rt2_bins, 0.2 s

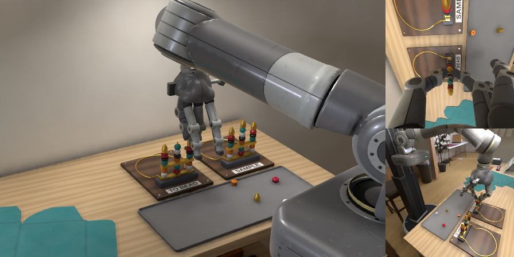R 711 -161 138, 0 0 -100, -97 23 0, 7, tips 0 -16 176, 30 100 174, 0 14 179, -30 100 174. Camera -307 724 782, 68 -60 -42, -65 -76 3

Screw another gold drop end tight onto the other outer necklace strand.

0 127 128 128 128 128 182 235 128 125 128 128 128 128 128 131 128 128 128 128
